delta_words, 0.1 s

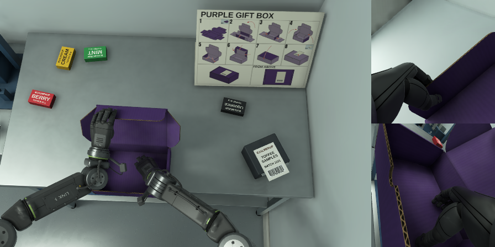R -131 1296 288, 0 100 1, -58 -1 81, 70, tips 13 -2 104, 18 80 105, 3 81 105, -10 81 102, -23 81 89. L -217 1083 431, 15 36 92, -9 93 -36, 1, tips 13 -30 104, 18 -44 106, 5 -44 104, -10 -43 103, -23 -43 92. Base. Camera 2160, 0 94 34, 100 -1 0

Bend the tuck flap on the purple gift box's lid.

R right 1 down 13 near 1 tipnear 1 close 1t500502500i500500500m500502502r500500500l500501499 L up 13 near 14 tipnear 12 tipleft 1 open 5t500504500i500495501m500496500r500497499l500496500 B500500500
